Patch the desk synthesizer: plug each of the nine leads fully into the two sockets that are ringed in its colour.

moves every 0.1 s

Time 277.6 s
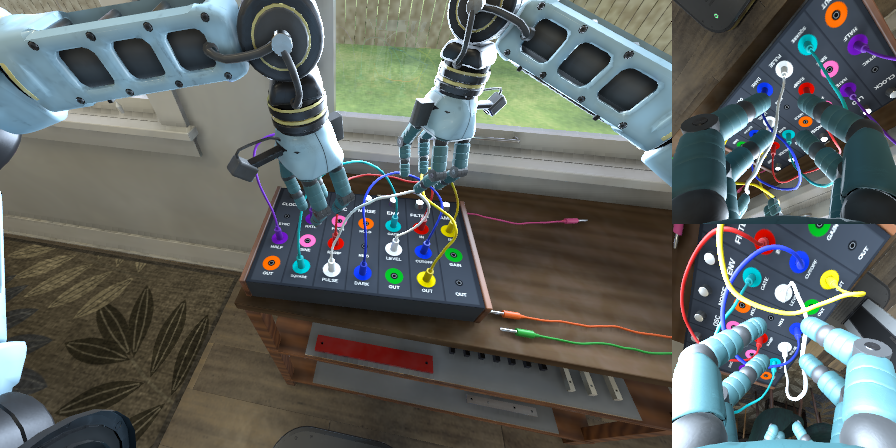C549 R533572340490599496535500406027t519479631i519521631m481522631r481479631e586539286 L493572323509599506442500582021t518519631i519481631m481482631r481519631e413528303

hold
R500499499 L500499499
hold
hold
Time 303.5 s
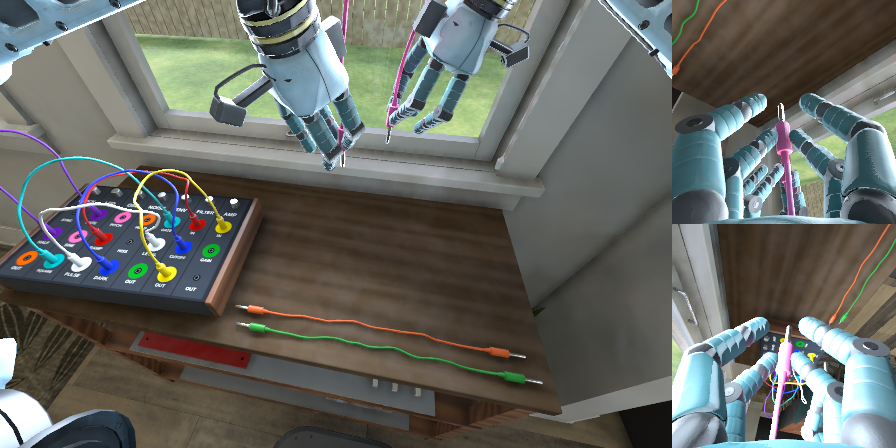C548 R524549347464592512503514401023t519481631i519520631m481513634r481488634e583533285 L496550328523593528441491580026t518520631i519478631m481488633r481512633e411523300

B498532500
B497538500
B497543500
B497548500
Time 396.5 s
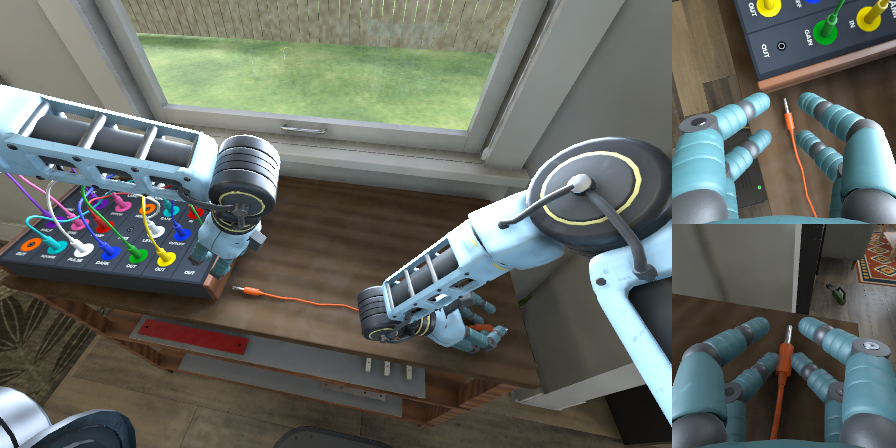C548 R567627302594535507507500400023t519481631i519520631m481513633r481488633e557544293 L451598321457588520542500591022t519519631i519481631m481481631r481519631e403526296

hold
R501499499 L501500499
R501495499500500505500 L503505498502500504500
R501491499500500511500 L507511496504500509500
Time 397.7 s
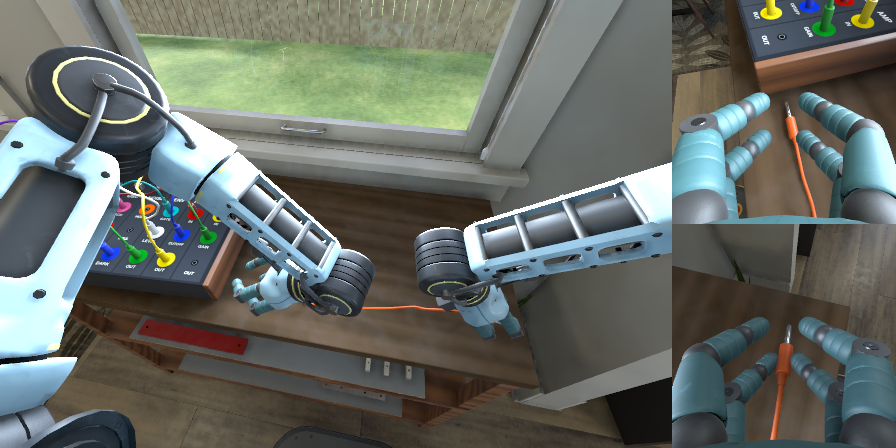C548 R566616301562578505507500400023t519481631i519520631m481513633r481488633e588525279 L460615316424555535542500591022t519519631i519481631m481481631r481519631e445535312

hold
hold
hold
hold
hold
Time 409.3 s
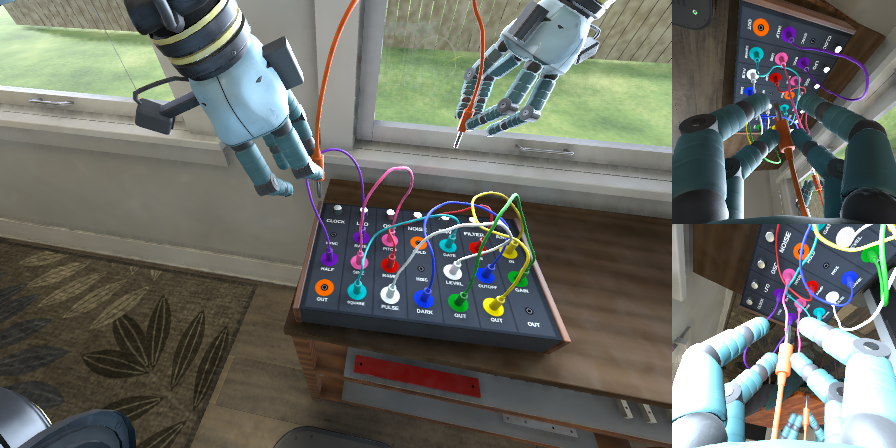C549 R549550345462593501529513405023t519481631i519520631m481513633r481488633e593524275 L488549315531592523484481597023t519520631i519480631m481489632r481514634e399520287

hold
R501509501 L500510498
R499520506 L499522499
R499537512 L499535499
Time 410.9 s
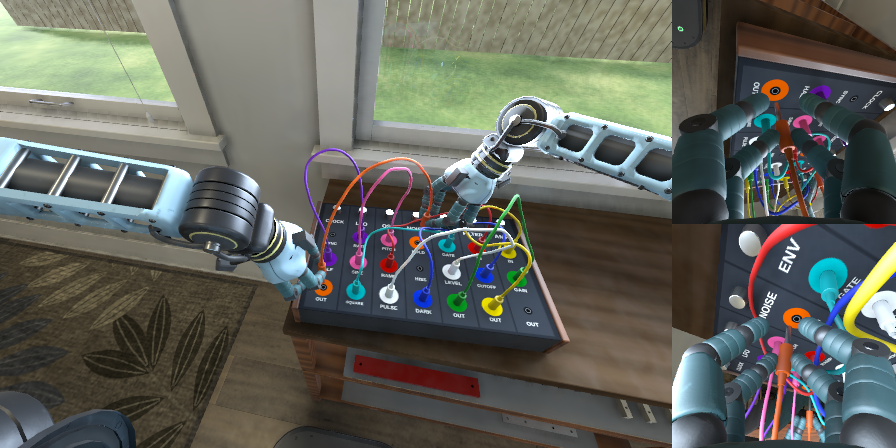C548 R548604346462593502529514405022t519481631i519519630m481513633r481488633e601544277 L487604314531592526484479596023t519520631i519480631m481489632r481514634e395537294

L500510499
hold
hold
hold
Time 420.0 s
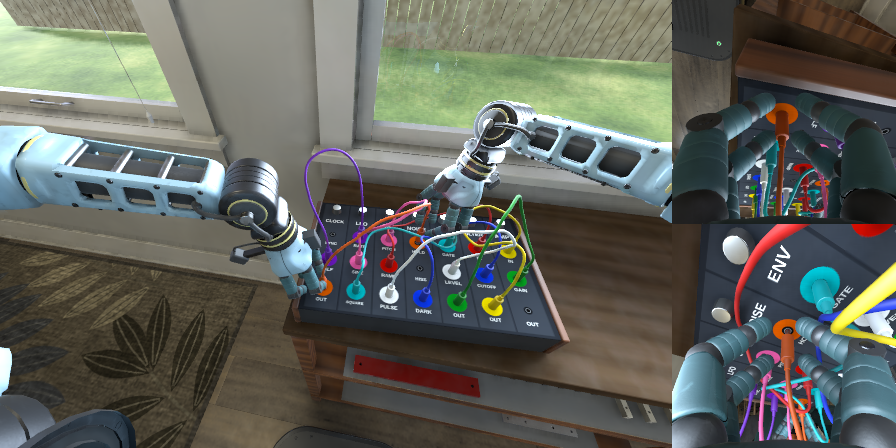C549 R548609346472596492534502406019t519483631i519517631m481520631r481483631e596545281 L487612316527596503491499600018t519518631i519483631m481484631r481516631e400539299

Lt500501500i500498500r500502500
Lm500499500
Lt500499500
Lm500501500
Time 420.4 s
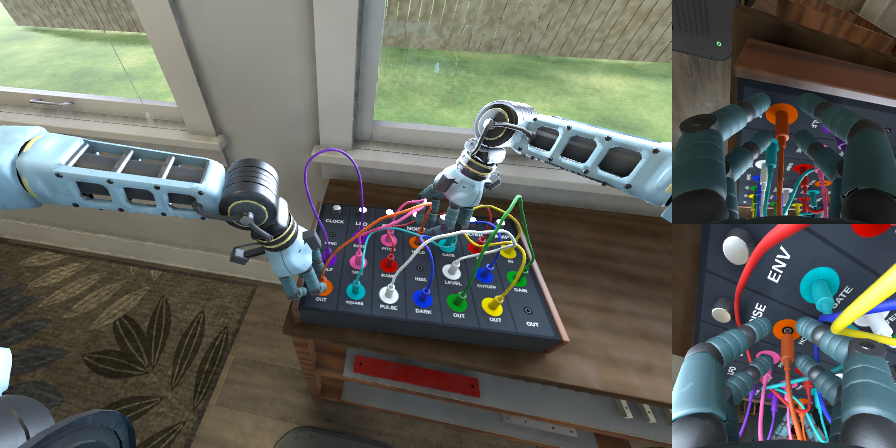C549 R548609346472596492534502406019t519482631i519517631m481518631r481482631e596545281 L487612316527596503491499600022t519519631i519481631m481482631r481517631e400539299

R499499498500500499500 L500498499i500501500
R496495496499500497500 L501493499499500500500t500499500
R494493495499500495500 L501487498499500501500
L501484498
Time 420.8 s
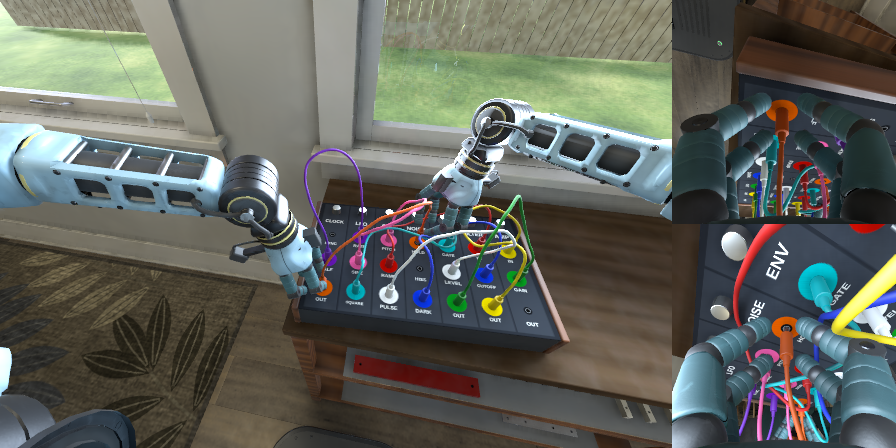C549 R547608345475596492534501406019t519482631i519517631m481518631r481482631e595544282 L487611316527596503491500600020t519518631i519482631m481483631r481517631e400539299

R497496497 L501484498499501501500
L501489499
hold
L500498499
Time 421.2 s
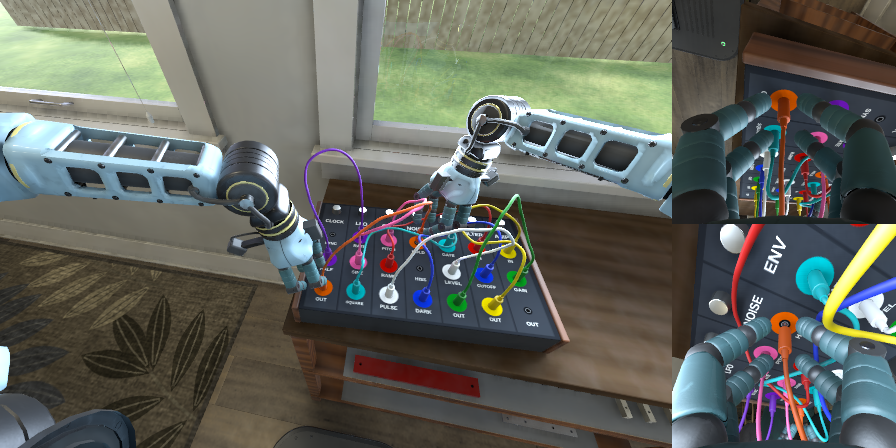C549 R547607345477597491534500406019t519482631i519517631m481518631r481482631e594543282 L488607316526597502492500600019t519518631i519482631m481483631r481517631e400537299

hold
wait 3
L501500500
hold
hold
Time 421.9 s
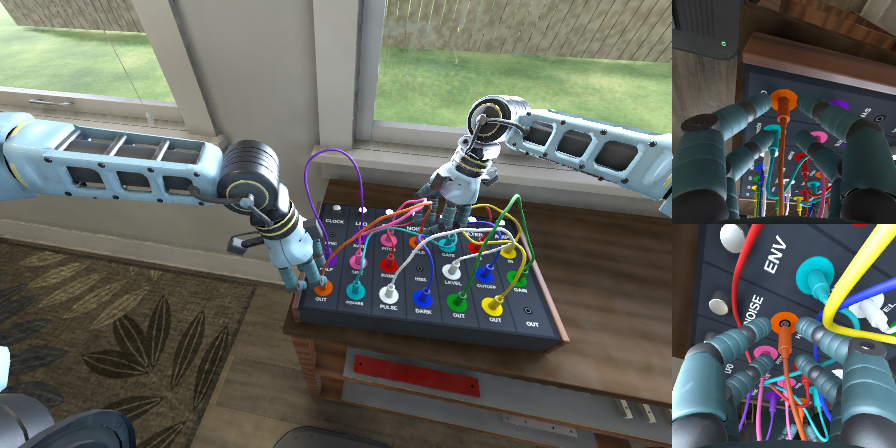C549 R547607345477597491534500406019t519482631i519517631m481518631r481482631e594543282 L488607316526597502492501600019t519518631i519482631m481483631r481517631e400537299

hold
R501500498501502498500t500503500i500498500m500497500r500503500
R502500497502504496500t500506500i500496500m500495500r500505500
R502500497502507494500i500496500m500495500r500505500
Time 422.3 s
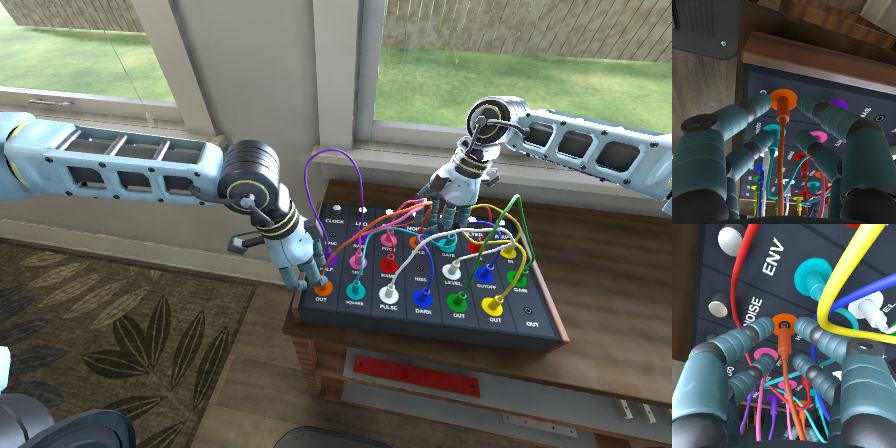C549 R547607345479597493531500405013t519486631i519515631m481515631r481485631e595542282 L488607316526597502492501600019t519518631i519482631m481483631r481517631e401537299

R502500497502508493500t500506500i500496500m500495500r500505500
R501500497502508493500t500506500i500496500m500495500r500505500
R501500497502507494500t500506500i500496500m500495500r500505500
Rt500506500i500496500m500495500r500505500
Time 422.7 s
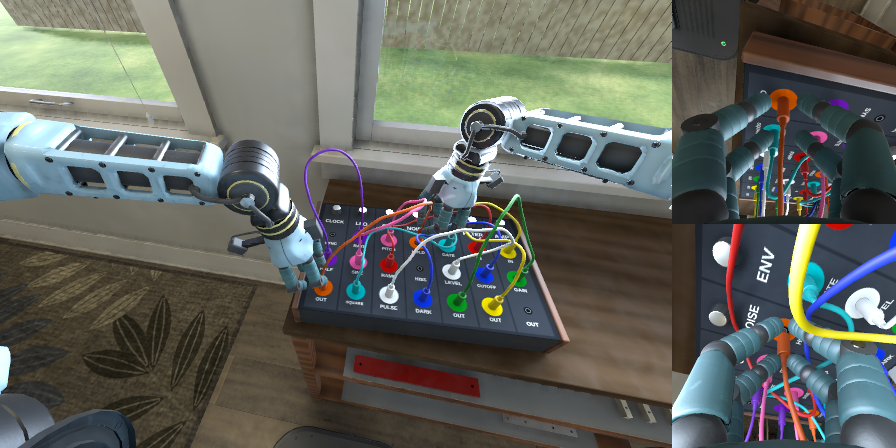C549 R547607344486599497523500403002t519493631i519511631m481510631r481490632e595540281 L488607316526597502492501600019t519518631i519482631m481483631r481517631e401537299

R500500498501503498500t500506500i500496500m500497500r500501500
R500504499t500506499i500496500m500500499
R500508499t500505499i500495500m500500499r500500499
R500512499
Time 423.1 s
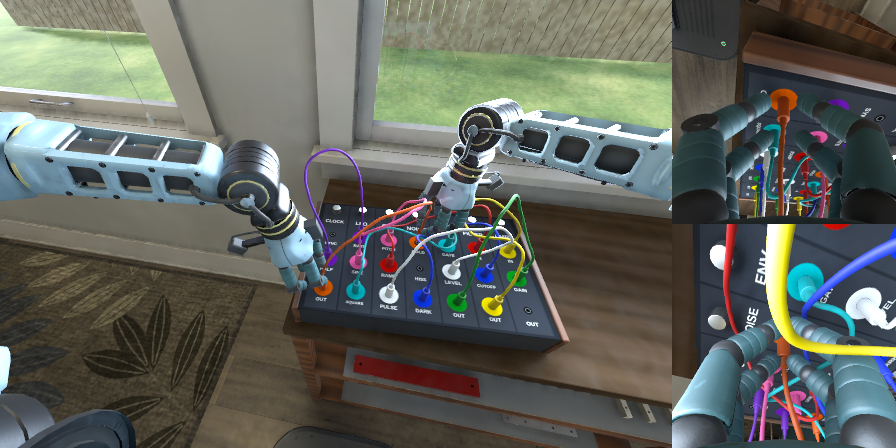C548 R547608344486599497521500402000t519497632i519510632m481510631r481490631e595540281 L488607316526597502492500600019t519518631i519482631m481483631r481517631e401537299

R500513499i500493499
R501515498t500503499i500492499m500501500
R501517499i500492499r500499501
R501516499i500495498r500500501
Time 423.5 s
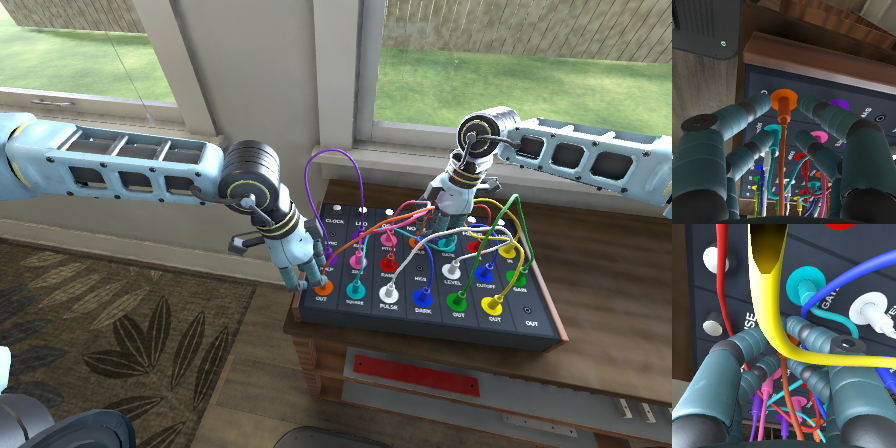C548 R548612345486599498521501402000t519496633i519508633m481510630r481489631e595542282 L488607317526597502492501600019t519518631i519482631m481483631r481517631e401537299

R500510499t500509496i500488494m500493498r500508498
Rr500508497
Ri500488494
Rm500493498
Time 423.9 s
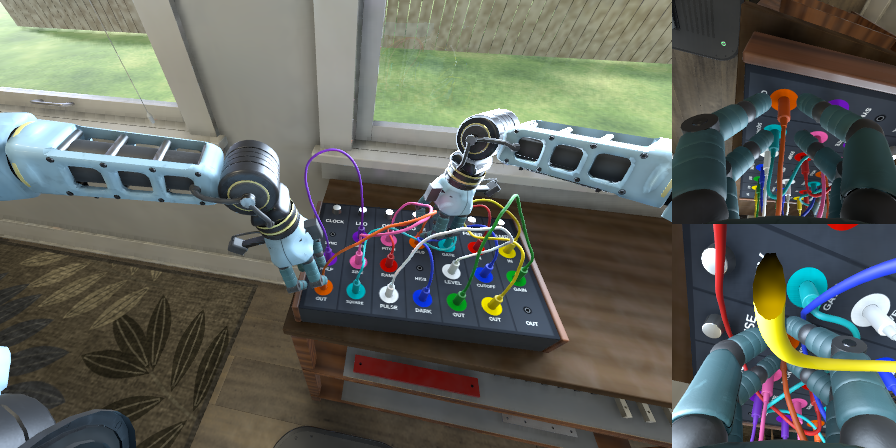C548 R548612345486599498521501402000t519497632i519508632m481509630r481490630e595542282 L488607317526597502492500600019t519518631i519482631m481483631r481517631e401537299

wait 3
R500503499t500506496i500490495m500495498r500506498
R501500499t500497498i500499497m500501500r500500499
Rt500488499i500507499m500506501r500495501
R501500498t500487499i500510499m500508501r500493501
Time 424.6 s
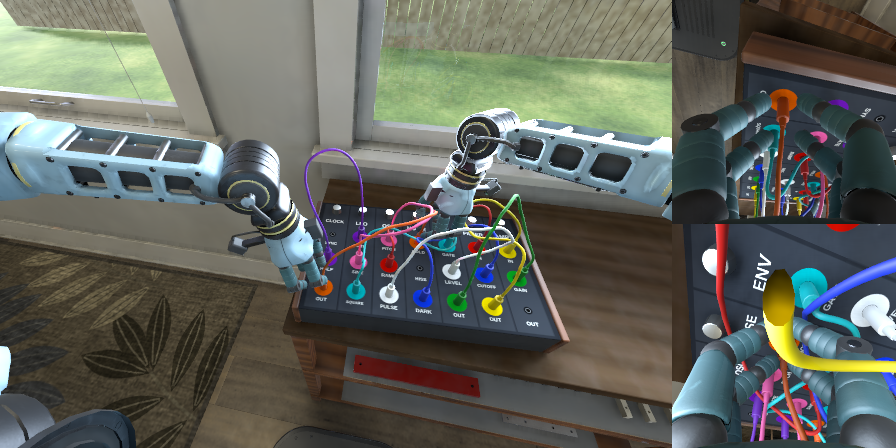C548 R548612344486599497521500402004t519490631i519510631m481512630r481487630e595542281 L488607316526597502492501600019t519518631i519482631m481483631r481517631e401537299

Ri500509500m500508501r500493501
R500498498t500495500i500506500m500507501r500494501
R499493499i500504500m500503500r500498500
R499487499i500503500m500500501
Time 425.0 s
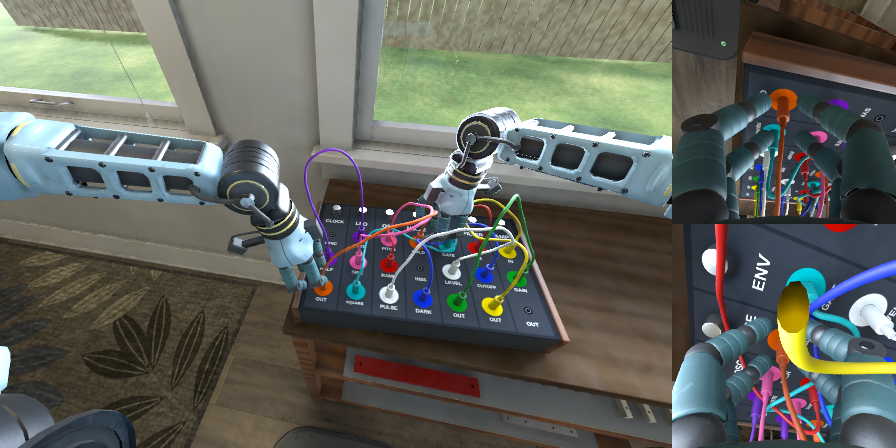C549 R548611344487599497521500402018t519483631i519517631m481519631r481481631e595541281 L488607316526597502492501600019t519518631i519482631m481483631r481517631e400537299

R499484499m500499500r500501500
R499483499
R499487498
Ri500499500
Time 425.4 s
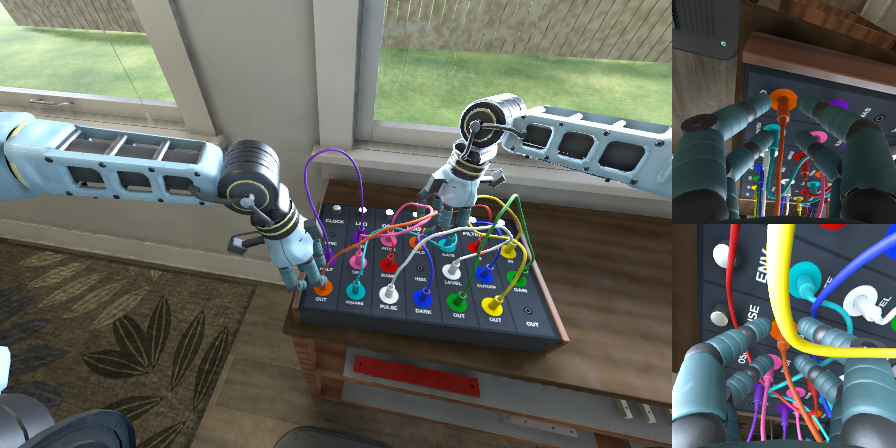C549 R547606344487599497521500402020t519483631i519519631m481517631r481482631e595539281 L488607316526597502492501600019t519518631i519482631m481483631r481517631e400537299

hold
hold
hold
R500494499499500504500t500499500i500501500m500501500r500499500 L500492499500499501500t500501500i500499500m500499500r500501500
R501486499498500507500 L500482498
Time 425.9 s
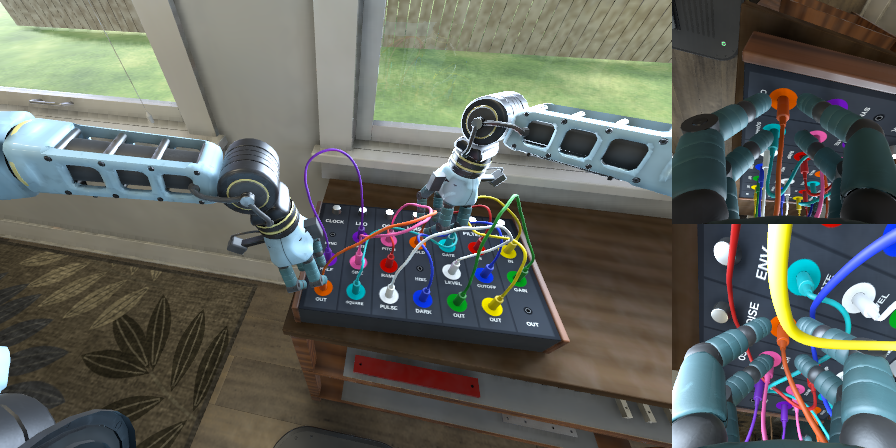C549 R547605344485599497521500402019t519482631i519518631m481518631r481482631e595539280 L488606316525597502491500600020t519518631i519482631m481482631r481518631e401537299

R501473499t500499500 L501467498500499504500
R501462499 L501456498500500507500
R500452499501500498500e493478497 L501448498500500510500e516472500
R499447499502500493500 L501447498499500510500e518470499
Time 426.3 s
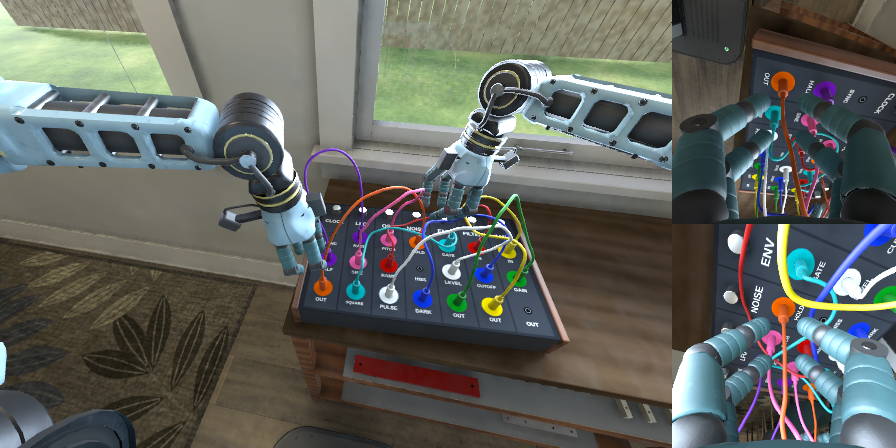C549 R547593344482598496521500402021t519482631i519518631m481518631r481481631e595536279 L488592316518598502491500600021t519519631i519481631m481482631r481518631e403531298

R499453498502500492500 L501455498499500509500e518475500
R499463498501500493500 L501466499499500507500
R499478499501500495500 L501480499
L501490499
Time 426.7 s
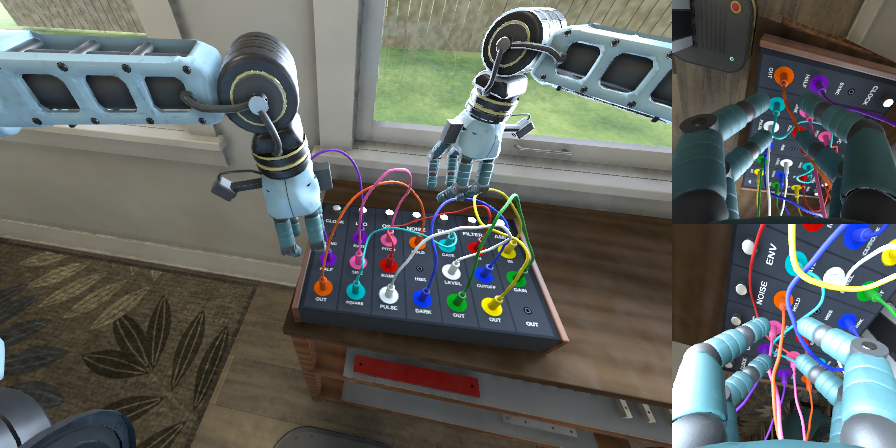C548 R547582344490599498521500402021t519482631i519519631m481518631r481481631e592529279 L488581316511599501491500600021t519519631i519481631m481482631r481518631e407525298

L500496499500500501500
hold
R500499498
hold
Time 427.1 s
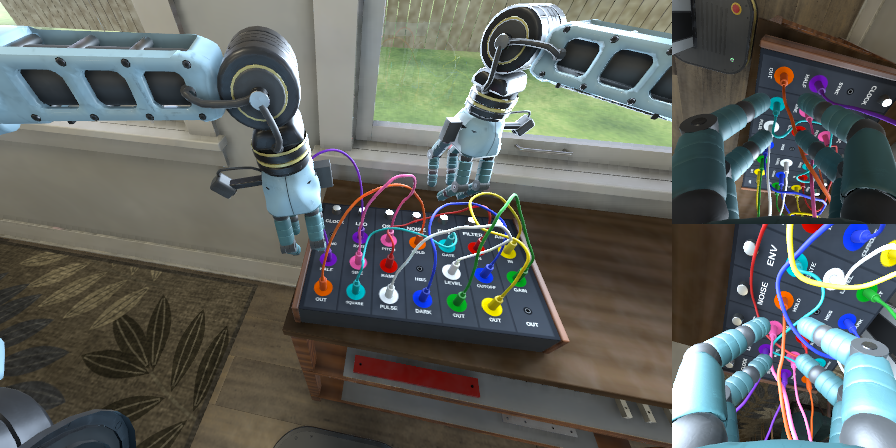C549 R547581344490600498521500402021t519482631i519519631m481518631r481481631e592528279 L488581316510599501491500600021t519519631i519481631m481482631r481518631e408524298

hold
hold
hold
hold
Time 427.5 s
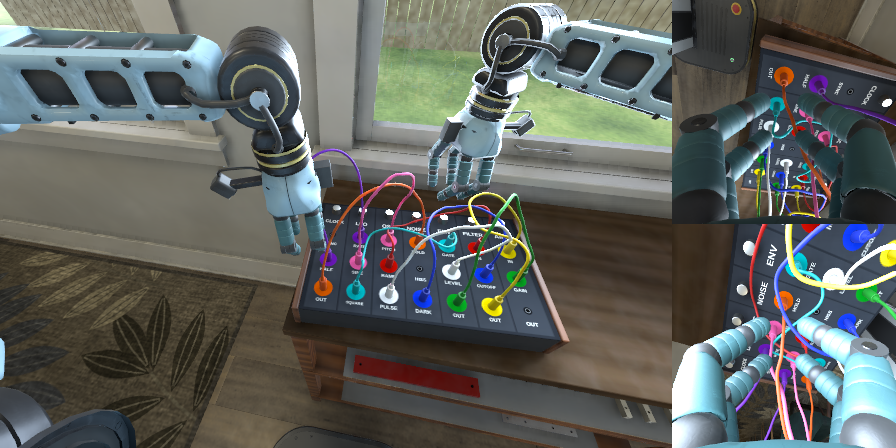C549 R547581344490600498521500402021t519482631i519519631m481518631r481481631e592528279 L488581316510599501491500600021t519519631i519481631m481482631r481518631e408524298

hold
R500488499 L500488499
R500474499 L500474499
R500458499 L500458499
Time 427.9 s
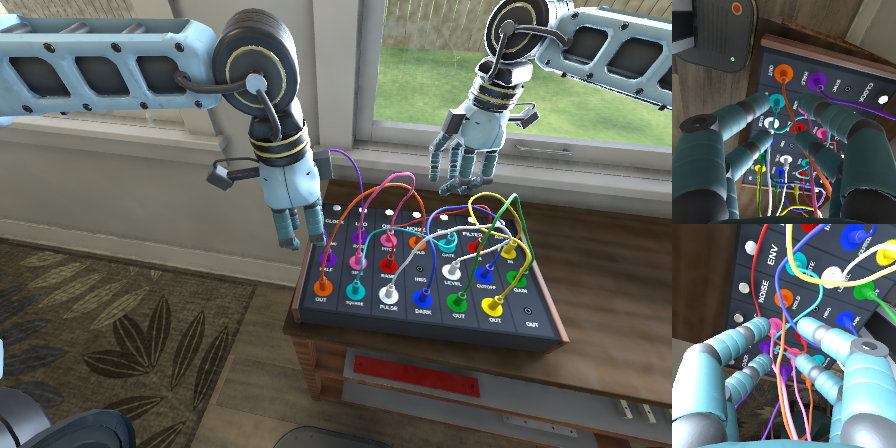C549 R547577344490600498521500402021t519482631i519519631m481518631r481481631e591527278 L488576316510599501490500600021t519519631i519481631m481482631r481518631e408523297

R500447498 L500447499
R499440498 L501441499
R499439498 L501439499
R500445498 L500446498e511481492
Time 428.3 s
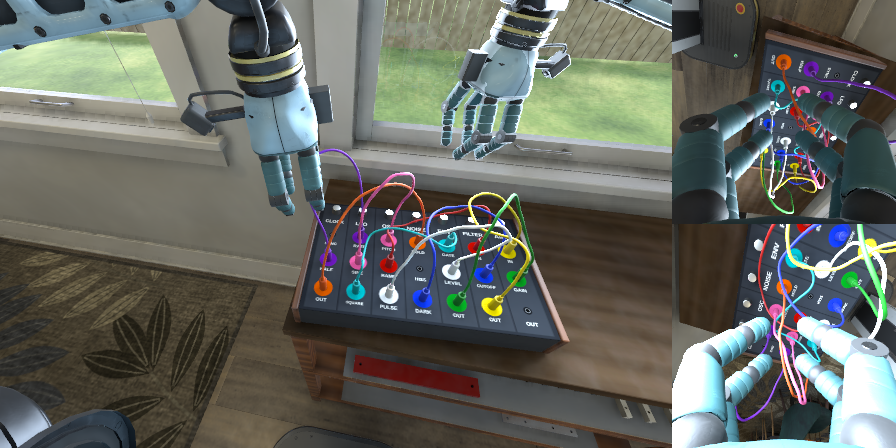C548 R547558344490599498521500402021t519482631i519519631m481518631r481481631e587522278 L488558316510599501490500600021t519519631i519481631m481482631r481518631e410518295

R500456498 L500455498
R499472498 L500471498
hold
R500495499
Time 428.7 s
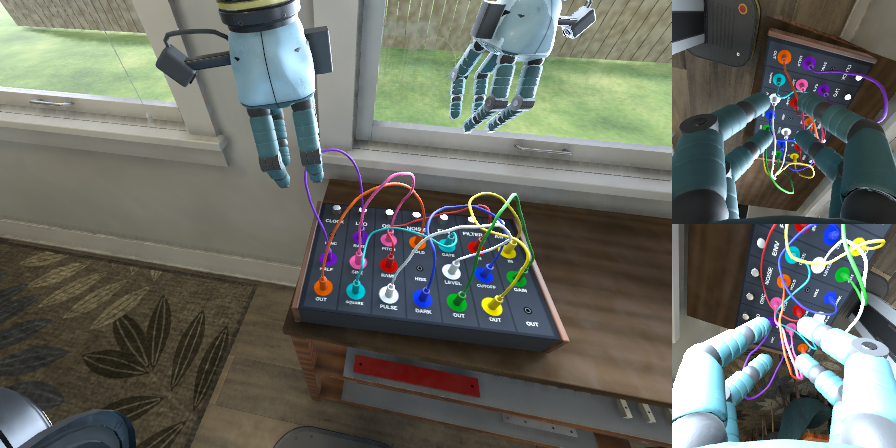C548 R547549344490599498521500402021t519482631i519519631m481518631r481481631e582518278 L488549316510599501491500600021t519519631i519481631m481482631r481518631e412514293

hold
hold
hold
R505496493t500488500i500512500m500512500r500488500 L494496496t500512500i500488500m500488500r500512500
R509492488t500485500i500514500m500515500r500486500 L488492492t500514500i500486500m500485500r500515500
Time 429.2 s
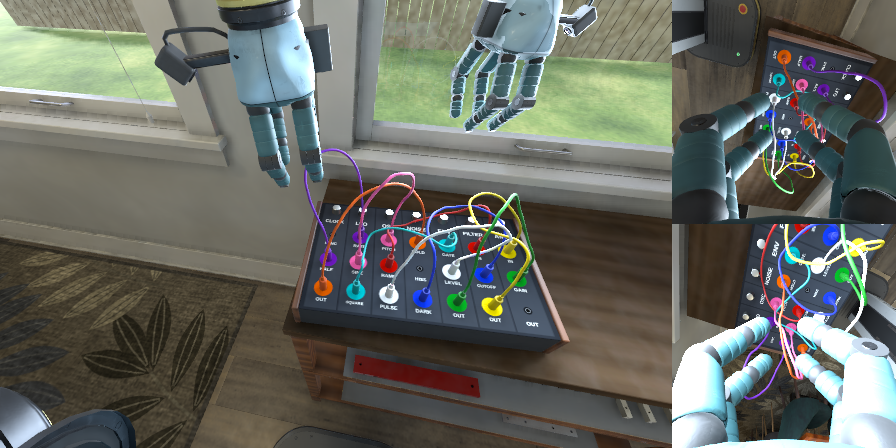C549 R547548343490600498521500402025t519480631i519520631m481520631r481480631e582518278 L488548316510599501491500600025t519521631i519479631m481480631r481520631e412514293

R514488483r500487500 L482488489r500513500
R516485480t500494500i500507500 L478485486t500506500
R518484478 L476484485
R518484478 L476485485
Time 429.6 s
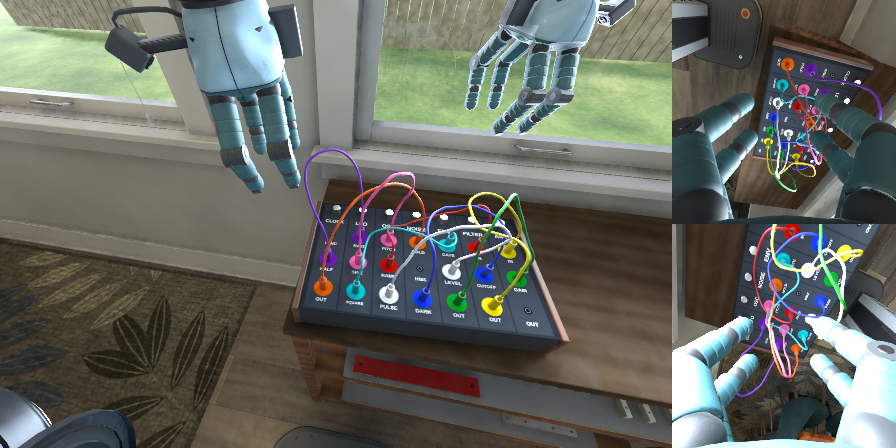C548 R552544338490600499521501402049t519467631i519532631m481533631r481468631e588516274 L481544312510599501490500600049t519533631i519468631m481467631r481532631e406515290

R517486479 L478486487
R515488482 L481488488
R510492487 L487491492
R506495493 L493495495
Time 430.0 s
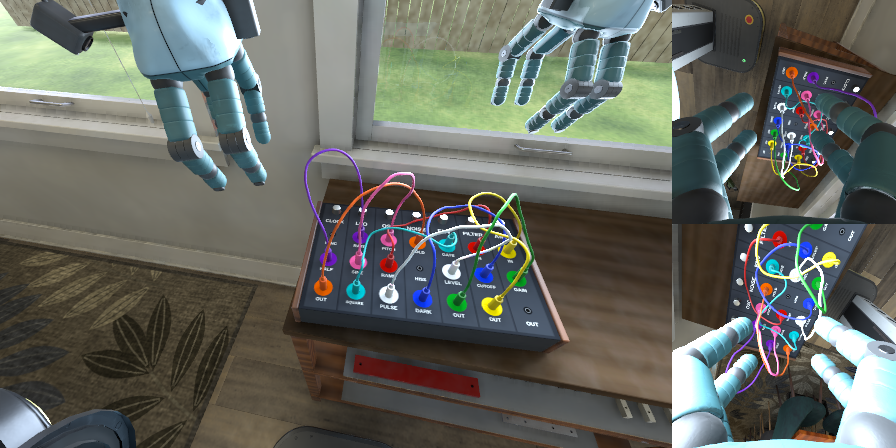C548 R557540332490600499521501402050t519467631i519533631m481533631r481467631e593515269 L475540309510599501490500600050t519533631i519467631m481467631r481533631e402516287

hold
hold
hold
hold
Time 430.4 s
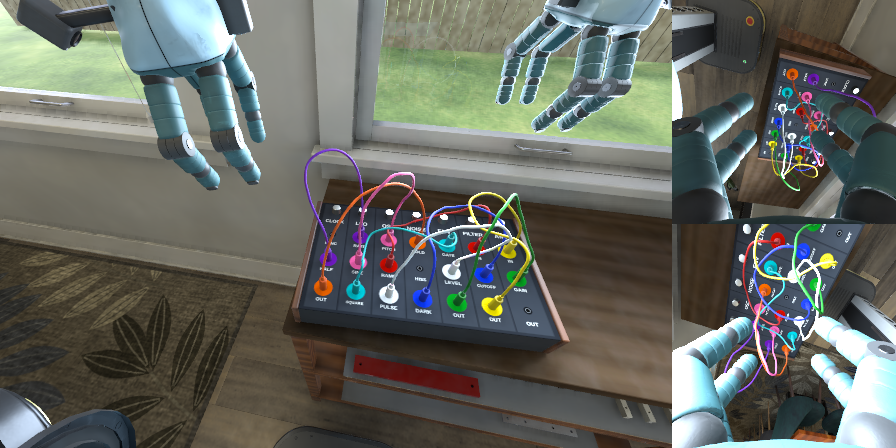C548 R558540332490600498521500402050t519467631i519533631m481533631r481467631e593515269 L474540308510599501490500600050t519533631i519467631m481467631r481533631e402516287

hold
hold
hold
hold
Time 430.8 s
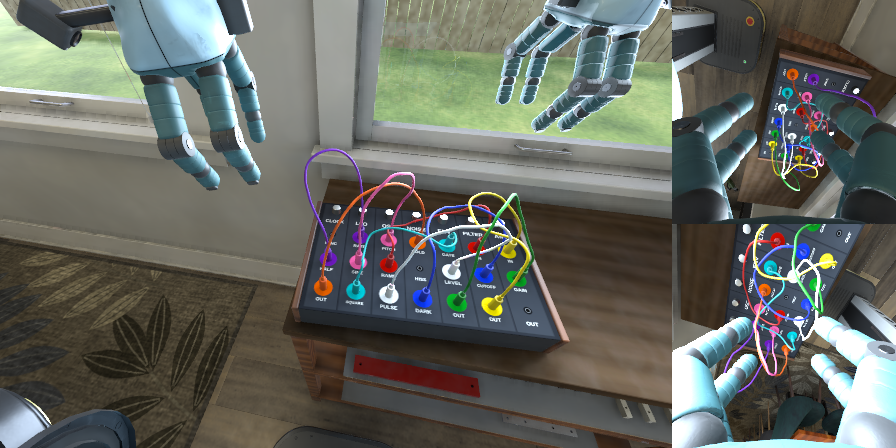C548 R558540332490600498521500402050t519467631i519533631m481533631r481467631e593515269 L474540308510599501490500600050t519533631i519467631m481467631r481533631e402516287

hold
hold
hold
hold
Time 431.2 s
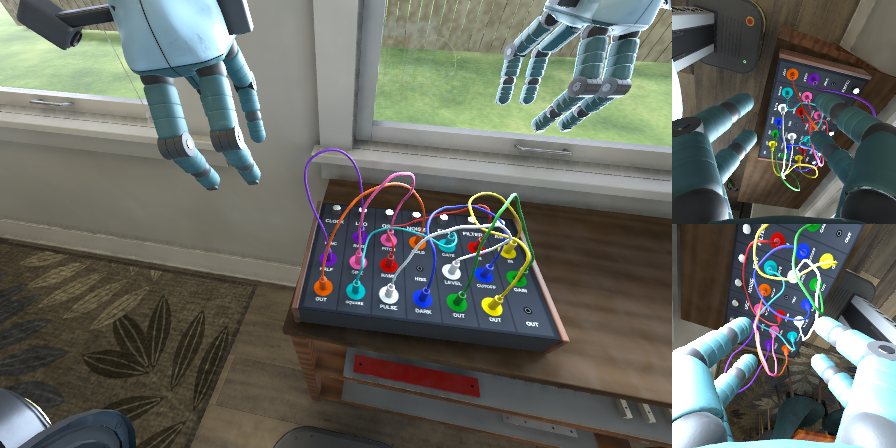C548 R558540332490600498521500402050t519467631i519533631m481533631r481467631e593515269 L474540308510599501490500600050t519533631i519467631m481467631r481533631e402516287

done
